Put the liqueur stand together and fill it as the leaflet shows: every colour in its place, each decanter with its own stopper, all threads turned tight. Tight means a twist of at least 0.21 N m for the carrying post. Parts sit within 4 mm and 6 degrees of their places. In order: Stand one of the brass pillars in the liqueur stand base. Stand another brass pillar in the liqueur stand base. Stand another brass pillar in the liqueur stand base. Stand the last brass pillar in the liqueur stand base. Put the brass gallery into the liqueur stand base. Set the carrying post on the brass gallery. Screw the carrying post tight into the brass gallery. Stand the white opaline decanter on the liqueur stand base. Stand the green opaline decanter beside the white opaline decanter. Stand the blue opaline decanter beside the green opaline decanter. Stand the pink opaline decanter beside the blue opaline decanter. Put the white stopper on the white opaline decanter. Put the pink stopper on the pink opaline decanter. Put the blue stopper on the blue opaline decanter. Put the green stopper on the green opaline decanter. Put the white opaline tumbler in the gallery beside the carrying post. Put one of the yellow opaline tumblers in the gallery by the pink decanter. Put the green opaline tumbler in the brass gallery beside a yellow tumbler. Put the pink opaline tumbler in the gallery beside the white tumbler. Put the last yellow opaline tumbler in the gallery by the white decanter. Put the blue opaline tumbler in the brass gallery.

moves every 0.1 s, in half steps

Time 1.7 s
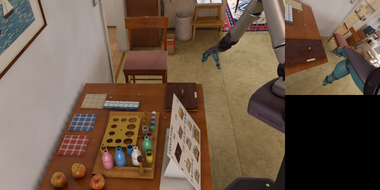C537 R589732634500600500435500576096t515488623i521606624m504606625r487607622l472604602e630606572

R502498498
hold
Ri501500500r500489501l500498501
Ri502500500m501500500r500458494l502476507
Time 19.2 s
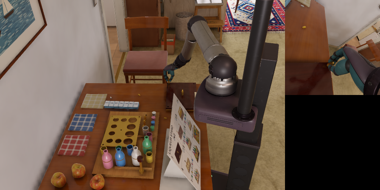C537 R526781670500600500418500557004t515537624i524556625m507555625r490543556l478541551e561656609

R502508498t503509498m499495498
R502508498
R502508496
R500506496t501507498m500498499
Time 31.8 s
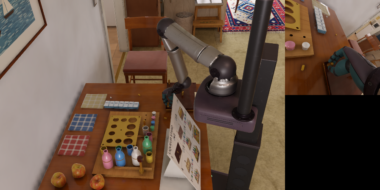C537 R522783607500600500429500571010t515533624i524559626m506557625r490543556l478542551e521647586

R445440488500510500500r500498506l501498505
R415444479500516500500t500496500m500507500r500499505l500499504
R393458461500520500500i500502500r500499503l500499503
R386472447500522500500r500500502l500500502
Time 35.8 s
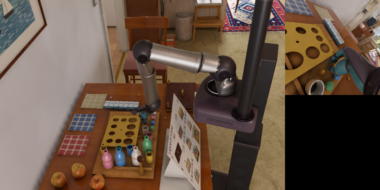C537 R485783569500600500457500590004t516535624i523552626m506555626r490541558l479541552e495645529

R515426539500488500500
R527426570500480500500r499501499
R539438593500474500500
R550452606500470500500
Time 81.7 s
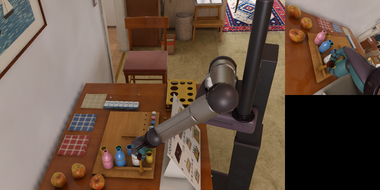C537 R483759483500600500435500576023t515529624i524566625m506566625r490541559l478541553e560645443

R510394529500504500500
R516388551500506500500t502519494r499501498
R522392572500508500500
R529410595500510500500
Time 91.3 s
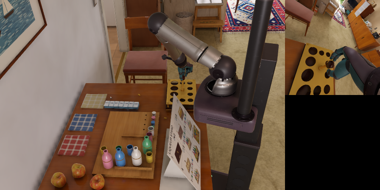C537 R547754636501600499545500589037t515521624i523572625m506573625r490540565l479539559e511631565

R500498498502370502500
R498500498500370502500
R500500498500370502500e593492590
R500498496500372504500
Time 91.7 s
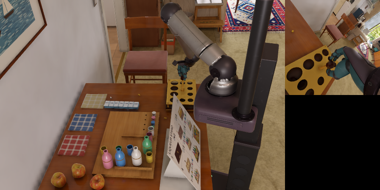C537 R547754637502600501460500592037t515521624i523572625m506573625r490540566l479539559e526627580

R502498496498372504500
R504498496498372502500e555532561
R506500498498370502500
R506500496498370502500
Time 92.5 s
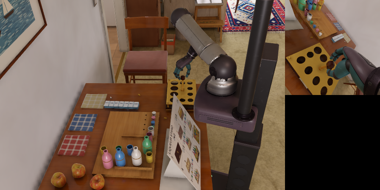C537 R547754637500600501405500470037t515521624i523572625m506573625r490540566l479539559e538640596

R504500498498372500500
R504498500498372500500
R502498500500372500500
R500498500500376500500
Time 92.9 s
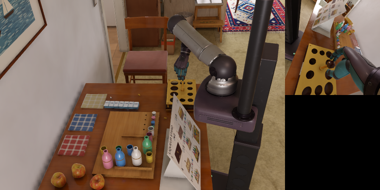C537 R547754637499600500462500407037t515521624i523572625m506573625r490540566l479539559e534649597

R498498498500392498500
R500498498500416498500
R500498498500450498500
hold
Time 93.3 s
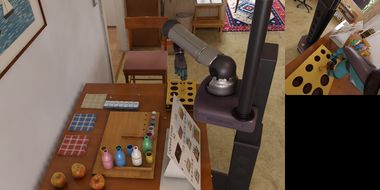C537 R547754637500600500507500400037t515521624i523572625m506573625r490540566l479539559e527653593

hold
R502500498500500500500
hold
Rt500504500i500496500m500496500
R500498498500502500500
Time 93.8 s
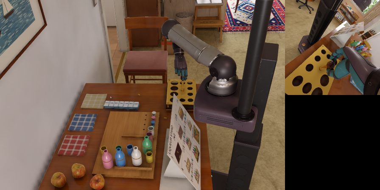C537 R547754637500600500509500400037t515521624i523572625m506573625r490540566l479539559e527653593

R500498500500506500500t500504500i500496500m500496500
R500498500500510500500t500504500i500496500m500496500
R500498498500516500500i500496500m500496500
R500498498500532500500t500504500i500496500m500496500
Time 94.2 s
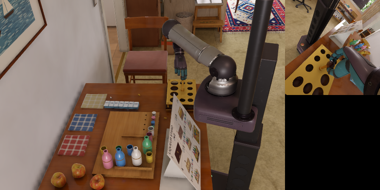C537 R547754637500600500504500400026t515526624i523567625m506568625r490540566l479539559e528653594

R502500498502552500500i500498499m500498499
R502500498502582500500t502514496i499494498m500494497r500501498l500500498
R502500498502606502500t503524492i498489497m500489496r500500497
R502498498500620502500t504527490i498487496m500487495l501500497
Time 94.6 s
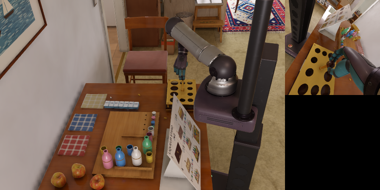C537 R547754637501600501471501404023t514528624i524566625m506567625r490540565l479539558e533650596

R502498498500626502500i498486496m499486495r500500497
R500498496500626500500r500500497l501501498
R500498496500628500500r500500497l501501498e521442492
R500498498502626500500r500500497l500500498
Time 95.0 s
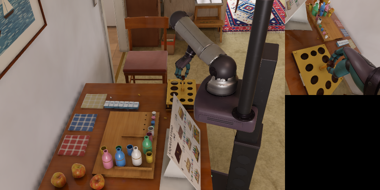C537 R547754637501600500408500460022t515529624i524565625m506566625r490540561l479540555e537643597

R500498498502626500500l500500498
R500498498502626500500t502526490r500501497l500500498
R500498498502628500500
R500498498502628500500m500488495r500501498l500501498
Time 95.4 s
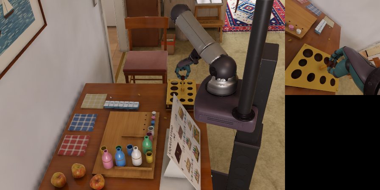C537 R547754636500600500406500535022t516528624i524565625m505565625r490540558l479540553e538632592

R500498498500626500500
R500498500500626500500e446472442
R502498500502626500500r500501499l500501499
R502498500502626498500
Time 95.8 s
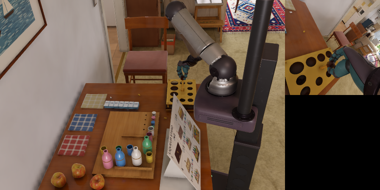C537 R547754636500600499449500586022t515528624i524565625m506565625r490541557l478541551e530626583

R502498500502628498500
R502498500500628498500r499501499
R502498500500628500500
R502498500500626500500
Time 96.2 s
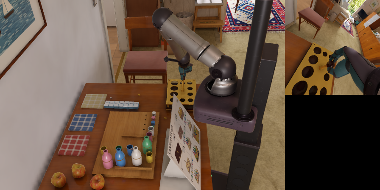C537 R546754636500600500533500594022t515528624i524565625m506565625r490542556l478542551e514629568

R502498500500626500500e421576432
R502498500500628498500e443580461
R502498500500628498500
R502498500500628498500
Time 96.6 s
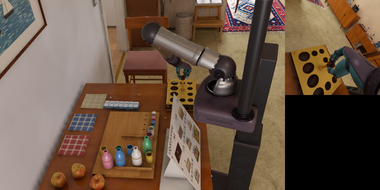C537 R546754637499600500585501553022t515528624i524565625m506565625r490542556l478542551e503642560

R502500500498626500500
R502500500498626500500
R504498500498624500500
R504498498498606500500
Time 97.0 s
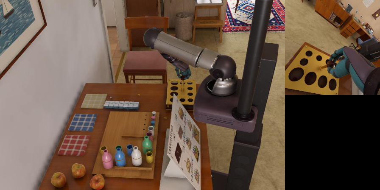C537 R546754637500600501595500470022t515529624i524565625m506566625r490542556l478542551e506652570

R504498498498582502500
R502498498498550502500
hold
hold
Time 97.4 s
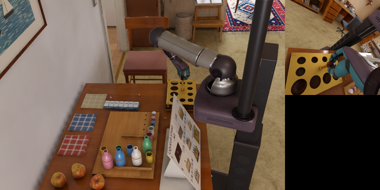C537 R547754637500600500577500436022t515529624i524565625m506566625r490542556l478542551e511655579

hold
R502498498500498500500t501520494i499490497m500491497r500501500
R502498498500492500500t500507498i499496499m500497499r500501500
R502498498500474500500t500499500i500501500m500501500r500499500
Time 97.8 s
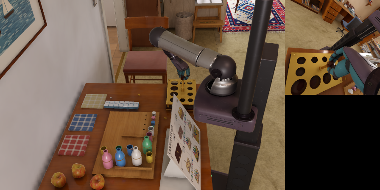C537 R547754637500600500578500437022t515528624i524565625m506566625r490543556l478542551e511655579

R500498498502450500500t500497500i500503500m500503500r500499500
R500498498502418500500t500496500i500505500m500505500
R500498496500394500500t500494500i500507500m500507500r500499504l500499504
R500498496500378500500i500505500m500504500l500499503
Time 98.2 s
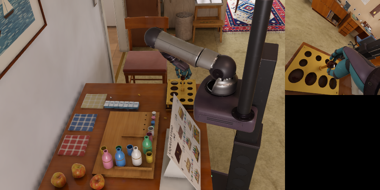C537 R547754637500600500599500483035t515522624i524572625m506572625r490541558l478541553e506651570

R500498496500372500500t500498500i500502500r500499507l501498506
R500498498502370498500l500500503
R502498498502370498500r500500504l500500503
R502498498502370498500r500500502l500500502
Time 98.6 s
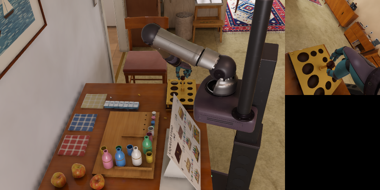C537 R547754637500600500582500557036t515521624i524572625m506573625r490541564l478540557e503642560

R502498496500370500500r500500502
R502498498500370500500
R502498498502370500500l501500501e595438588
R500498498502370502500r500500501e603456594
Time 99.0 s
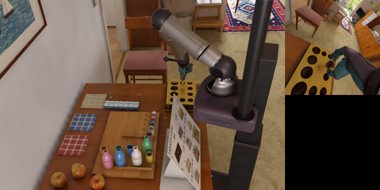C537 R547754637501600500527500596036t515521624i524572625m506573625r490540565l478540558e515629569

R498500496500370502500
R498500496500372504500l500499501
R502500498500372504500e600500584
R502498498498370504500
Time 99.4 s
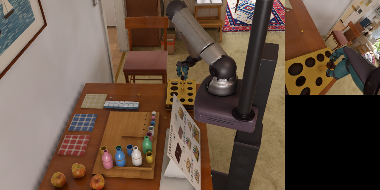C537 R546754637501600501444500583036t515521624i524572625m506573625r490540566l478539560e533625585

R504498498498370502500
R506498496498370502500e542540549
R506500496498372502500
R506500496498370500500
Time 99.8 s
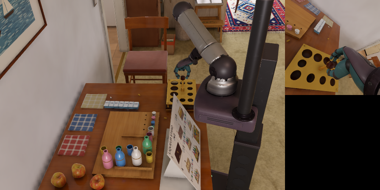C537 R546754637500600501402500519036t515521624i524572625m506573625r490540566l478539560e541631593

R506500498498370500500
R506498500500370500500
R506500500498372500500
R504498500498372500500
